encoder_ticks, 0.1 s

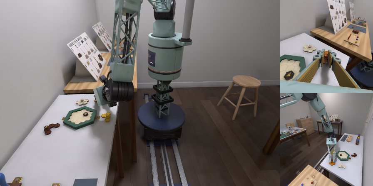R joints -48 68 88 -41 75 -19, 637 347 838, 10 -84 -53, -99 -12 0, 15. Torso joints 202. Base. Camera 745 1137 1316, -35 -78 -51, -91 41 -1
1505,2824,3046,1576,2902,1835,15,202,0,0,2048

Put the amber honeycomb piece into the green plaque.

1504,2820,3050,1575,2901,1834,0,202,0,0,2048
